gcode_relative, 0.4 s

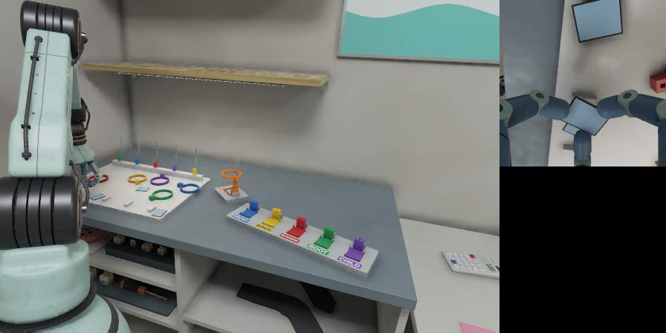R 358 332 41, 0 -1 -100, 93 -36 0, 31, tips 0 -23 132, 21 12 132, -21 12 132. Base. Camera -365 -470 487, 89 28 -35, 31 -95 4

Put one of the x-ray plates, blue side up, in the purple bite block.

G91 G1 X-2.5 Y-79.8 Z17.0 A0.1 B0.4 C0.3 S16.1
